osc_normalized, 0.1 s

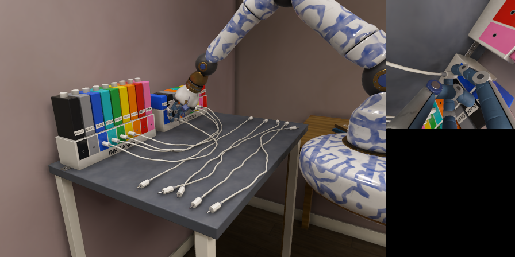R 713 9 57, 57 3 -82, 82 4 57, 20, tips 0 29 107, 12 3 148, -12 2 147. Base. Camera 36 803 352, 57 -76 -31, -81 -59 -4

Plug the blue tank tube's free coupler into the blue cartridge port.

[0.012, 0.000, -0.002, -0.003, 0.010, 0.014, 0.93, 0.000, 0.000, 0.000, 0.000, 0.000, 0.000, 0.000, 0.000, 0.000, 0.000, 0.000, 0.000]
